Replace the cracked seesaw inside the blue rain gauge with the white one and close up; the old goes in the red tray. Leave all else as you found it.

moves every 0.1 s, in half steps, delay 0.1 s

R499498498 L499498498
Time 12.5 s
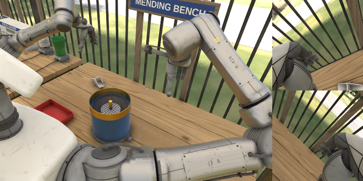C536 R538597392500600500539500592103t509490633i525612635m507613635r489613631e584587317 L444601475500600500461500408104t509510633i525388635m507387635r489387631e358596444

B496500500
B486499500
B471499500
B458498499
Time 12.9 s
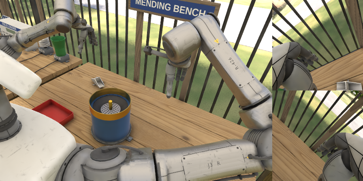C536 R537598390500600499539501592103t509490633i525612635m507613635r489613631e583587314 L444602473500600499461499408104t509510633i525388635m507387635r489387631e357596442

L494492490 B448498499
B441497499
B438497500
R498500501 B440497500
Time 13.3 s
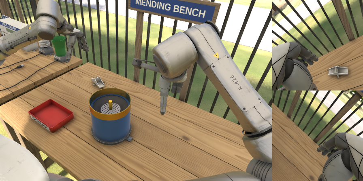C536 R529597367500600500539500592103t509490633i525612635m507613635r489613631e576587294 L435601450500600500461500408104t509510633i525388635m507387635r489387631e350596423

B445497499
B453498499
B464499500
B478499500
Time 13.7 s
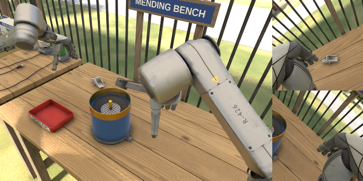C536 R521597345500600500539500592103t509490633i525612635m507613635r489613631e568588272 L428601429500600500461500408104t509510633i525388635m507387635r489387631e342596401

hold
hold
hold
hold
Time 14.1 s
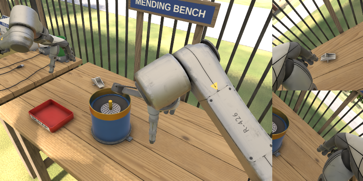C536 R520598343500600499539501592103t509490633i525612635m507613635r489613631e566588267 L427602427500600500461499408104t509510633i525388635m507387635r489387631e341596396

hold
hold
hold
hold
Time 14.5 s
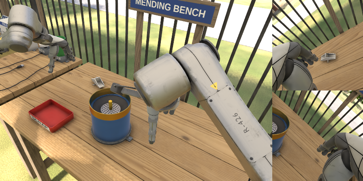C536 R520597342500600500539500592103t509490633i525612635m507613635r489613631e566587267 L427601426500600500461500408104t509510633i525388635m507387635r489387631e340596396

hold
hold
hold
Le488480496
Le474448488
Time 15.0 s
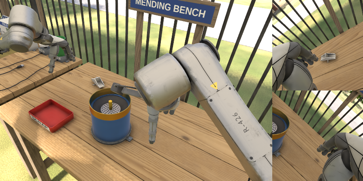C536 R520597342500600500539500592103t509490633i525612635m507613635r489613631e566587267 L427601426500600500461500408104t509510633i525388635m507387635r489387631e340596396

Le469436484
Le471430480
Le472430477
Le479436477
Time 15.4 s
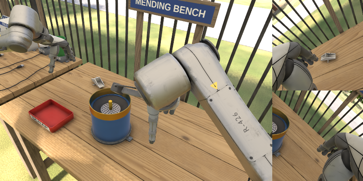C536 R520597342500600500539500592103t509490633i525612635m507613635r489613631e566587267 L427601426499600500461500408104t509510633i525388635m507387635r489387631e334583392

Le485442479
hold
hold
hold
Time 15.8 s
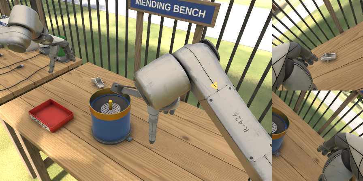C536 R520597342500600500539500592103t509490633i525612635m507613635r489613631e566587267 L427601426500600500461500408104t509510633i525388635m507387635r489387631e331572388

hold
hold
R493512511505502509500e500504493 L511512491495502491500
R485528525510506517500e502508487 L525526483490506483500e495520503
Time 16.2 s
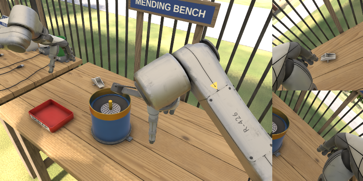C536 R520598343499600500539500592103t509490633i525612635m507613635r489613631e566587267 L427601426500600499461500408104t509510633i525388635m507387635r489387631e330572388

R479542538514510524500e505526492 L535538477486508476500
R475550543517510527500 L542544472483510473500
R472556547519510528500 L546550472481512469500
R473556549520510530500 L548550471483512468500
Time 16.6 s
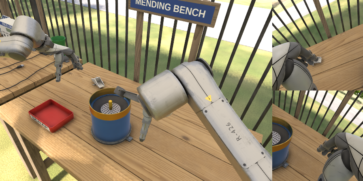C536 R515607352482598510545499589103t509490633i525612635m507613635r489613631e567592265 L436610421517598488455497411104t509510633i525388635m507387635r489387631e329578389

R473556549520512533500 L548550471483510468500
R472556547520512533500 L548550471480510467500
R472556547520512530500 L548550471480510467500
R471558548520512530500 L547552469483510468500
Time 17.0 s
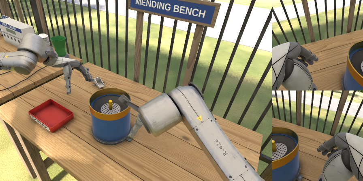C536 R508619363462589525553498585103t509490633i525612635m507613635r489613631e567604266 L448621415537589474447497415104t509510633i525388635m507387635r489387631e328590391

R472556547520510530500 L547550469483510468500
R473552544518510529500 L545548473482510471500
R479544536513510522500 L536540478486508476500
R484532524512508516500 L526528485491506482500e507542500
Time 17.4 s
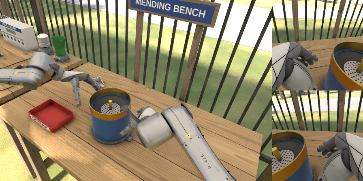C536 R502630374447575539559500580103t509490633i525612635m507613635r489613631e566620268 L458631408552575460440499420104t509510633i525388635m507387635r489387631e329605392

R490514511 L513512490494502490500
R495502503 L503502493498500497500
R497500499500500500500
hold
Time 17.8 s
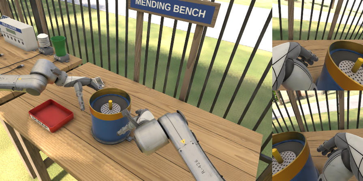C536 R501633376444571544561500579103t509490633i525612635m507613635r489613631e564626269 L461633407556571457439500421104t509510633i525388635m507387635r489387631e330610392

hold
hold
R499496498
R498496497 L497496499
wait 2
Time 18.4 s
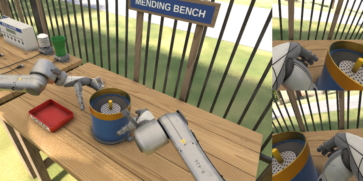C536 R501633376444571543561500579103t509490633i525612635m507613635r489613631e564626269 L461633407556571457439500421104t509510633i525388635m507387635r489387631e330610392

hold
R485500514 L515502486
R472502526 L532504476
R467502531 L536504474500502500500
R469500526 L532500476
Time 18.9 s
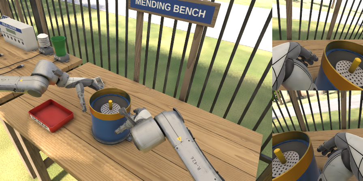C536 R498634379444571543561500579103t509490633i525612635m507613635r489613631e563627274 L464634405556571457439500421104t509510633i525388635m507387635r489387631e333612393

R468498521 L528498474
R471498518 L527498475
R481498511i501497501 L518498480
R487498506t501507503i503494503 Lt501493502i503507502
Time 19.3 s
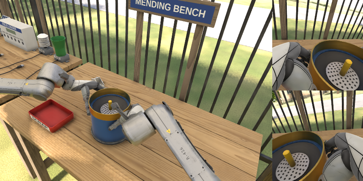C536 R492634384445571543562500579103t508484631i523618633m506613635r489613631e561629282 L470634401556571457439500421104t508516631i522382633m507387635r489387631e338614394

Rt501510504i503492503 Lt501490503i503509503
R491496501t502512504i504490504 Lt502488504i504510504
R491490501t502514505i504489504 L504490488t502486504i504512504
R491482501t502516505i504488504 L504482488t502485505i504513505
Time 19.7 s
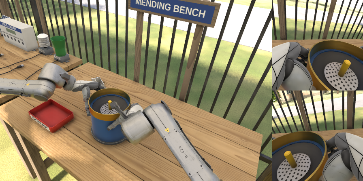C536 R492634384444571543562500579103t508482630i522618632m506613635r489613631e560629283 L471634400555571457439500421104t508518630i522381632m506386635r489387631e339614395

R491468501t502518505i504487504m500499500 L504468488t502483505i504515505
R491462501t503519506i504486505 L504462488t502482506i504516505m501501500
R492472502t503521506i505485505 L505472490t503480506i505517505
R492486502t503522506i504484505 Lt503478506i504518505m500502500
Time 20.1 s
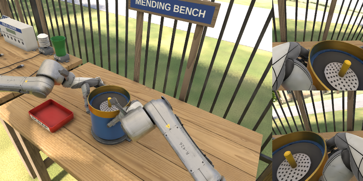C536 R492629384445571543562500579103t508482630i524618633m506613635r489613631e561626284 L471629400556571457439500421104t508518630i523382633m506387635r489387631e339611395

Rt503524507i504482506 Lt503477507i504519506
Rt503525507i504481506m500499501 Lt503476507i504520506
R489496502t504527507i503480506 L504494488t504474507i504522506m500501501
R489478502501498502500t504529507i503480506e496500516 L506474487t504473507i503523506
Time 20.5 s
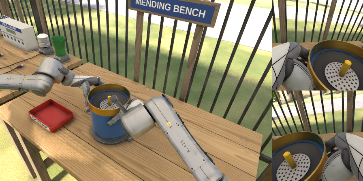C536 R492628384445571544562500579103t508482630i525617633m506613635r489613631e561625284 L471628401556571457439500421104t508517630i525382633m506388635r489387631e339610395

R490450503t504530508i503479506e497486525 L509446488500502500500t504472507i503524507e516460507
R501428513499498503500t504531507i503478506m500500499 L518426499t504471507i503525507
R512420528500498504500i503477506 L530418515499502503500
R529442552i502476506 L549438538m500501500
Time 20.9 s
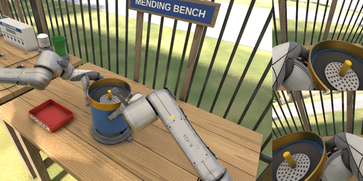C536 R493619385444570543562501579103t508483630i525617633m506613636r489613631e561621287 L472619401556571457439499421104t508517631i525382633m506387636r489387631e340604396

R545470575i502475506 L566468559i503524506m500500499
R554492589t505532507i502474506 L575492570i503524506
R557498591 L576496571i503524506m500499500
R555496588t505533507i501473506e476510549 L575496570t504470507i503524506
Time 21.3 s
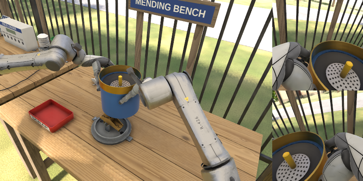C536 R504612399443570542561502579103t508482630i526616633m506613635r489613631e559618293 L482612415554572456439498421104t508517630i525385634m506388635r489387631e354598398

R554496586i501472506 L575496570i503525506
R551510584t505534507 L571510564
R544528576t505535507 L565528557i503525506
R527552556 L549552536i502526506e575522490
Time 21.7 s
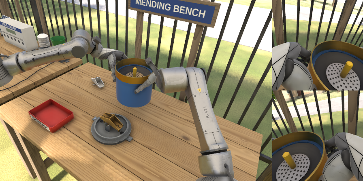C536 R517613416442570542561502579103t508482630i526616634m506613635r489613631e555618301 L496613433554572456439497421104t508516631i525385634m507387636r489387631e373598398

R508570533 L531570512
R494578513 L516578495t504470507
R488574507t505534507 L511574487i502527506
R487560506 L510562485
